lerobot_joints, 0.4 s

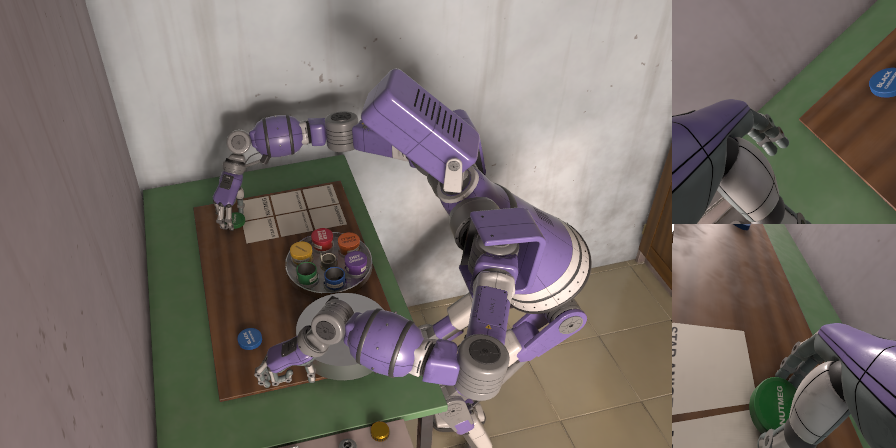R joints 110 50 -73 50 112 -70 -63, 638 -352 25, 0 0 -100, 57 82 0, 54, tips 15 9 125, 24 78 126, 6 79 126, -10 40 66. L joints 129 71 -89 107 76 -62 30, 559 302 117, 0 0 -100, -99 17 0, 79, tips 15 1 125, 24 -93 126, 6 -94 126, -10 -40 66. Torso joints 327. Base. Camera 572 1262 1396, -10 -74 -67, -98 18 -5
{"right_j1.pos": 109.8, "right_j2.pos": 49.6, "right_j3.pos": -73.2, "right_j4.pos": 49.6, "right_j5.pos": 111.5, "right_j6.pos": -69.9, "right_j7.pos": -62.6, "right_grip.pos": 57, "right_thumb_x.pos": 14.8, "right_thumb_y.pos": 9.4, "right_thumb_z.pos": 124.9, "right_index_x.pos": 23.9, "right_index_y.pos": 78.4, "right_index_z.pos": 125.9, "right_middle_x.pos": 6.0, "right_middle_y.pos": 79.2, "right_middle_z.pos": 125.8, "right_ring_x.pos": -10.2, "right_ring_y.pos": 40.2, "right_ring_z.pos": 65.9, "left_j1.pos": 128.5, "left_j2.pos": 71.3, "left_j3.pos": -89.0, "left_j4.pos": 107.0, "left_j5.pos": 76.3, "left_j6.pos": -62.4, "left_j7.pos": 29.5, "left_grip.pos": 82, "left_thumb_x.pos": 14.6, "left_thumb_y.pos": 0.5, "left_thumb_z.pos": 124.6, "left_index_x.pos": 24.0, "left_index_y.pos": -93.2, "left_index_z.pos": 125.5, "left_middle_x.pos": 6.2, "left_middle_y.pos": -94.0, "left_middle_z.pos": 125.7, "left_ring_x.pos": -10.2, "left_ring_y.pos": -40.1, "left_ring_z.pos": 65.9, "t1.pos": 326.5, "forward.pos": 0.0, "left.pos": 0.0, "turn_left.pos": 0.0}

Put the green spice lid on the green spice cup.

{"right_j1.pos": 109.8, "right_j2.pos": 49.5, "right_j3.pos": -73.2, "right_j4.pos": 49.4, "right_j5.pos": 111.5, "right_j6.pos": -70.0, "right_j7.pos": -62.7, "right_grip.pos": 40, "right_thumb_x.pos": 15.7, "right_thumb_y.pos": 23.6, "right_thumb_z.pos": 123.7, "right_index_x.pos": 22.9, "right_index_y.pos": 73.7, "right_index_z.pos": 124.6, "right_middle_x.pos": 6.0, "right_middle_y.pos": 72.2, "right_middle_z.pos": 124.2, "right_ring_x.pos": -10.2, "right_ring_y.pos": 40.2, "right_ring_z.pos": 62.9, "left_j1.pos": 128.5, "left_j2.pos": 71.2, "left_j3.pos": -89.0, "left_j4.pos": 107.0, "left_j5.pos": 76.3, "left_j6.pos": -62.4, "left_j7.pos": 29.6, "left_grip.pos": 83, "left_thumb_x.pos": 14.7, "left_thumb_y.pos": 1.0, "left_thumb_z.pos": 124.6, "left_index_x.pos": 24.0, "left_index_y.pos": -93.4, "left_index_z.pos": 125.5, "left_middle_x.pos": 6.1, "left_middle_y.pos": -94.1, "left_middle_z.pos": 125.8, "left_ring_x.pos": -10.2, "left_ring_y.pos": -40.0, "left_ring_z.pos": 65.5, "t1.pos": 326.5, "forward.pos": -0.1, "left.pos": -0.1, "turn_left.pos": 0.0}
